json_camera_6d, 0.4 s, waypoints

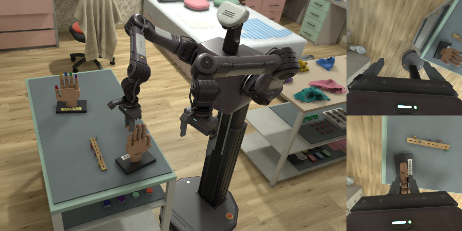R -194 52 1424, -10 80 59, -63 -51 59, 23. L 77 91 1101, -10 80 59, -69 -48 54, 110. Base. Camera 1978, 10 -80 -59
{"right": {"position": [-0.194, 0.052, 1.424], "rotation": [-0.772, 0.311, -0.555, -0.628, -0.508, 0.589], "gripper": 0.023}, "left": {"position": [0.077, 0.091, 1.101], "rotation": [-0.715, 0.354, -0.603, -0.692, -0.480, 0.538], "gripper": 0.110}, "base": [0.000, 0.000, 0.000]}

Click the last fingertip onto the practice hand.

{"right": {"position": [-0.196, 0.071, 1.437], "rotation": [-0.767, 0.316, -0.559, -0.635, -0.506, 0.584], "gripper": 0.000}, "left": {"position": [0.077, 0.091, 1.101], "rotation": [-0.715, 0.354, -0.603, -0.692, -0.480, 0.539], "gripper": 0.110}, "base": [0.000, 0.000, 0.000]}
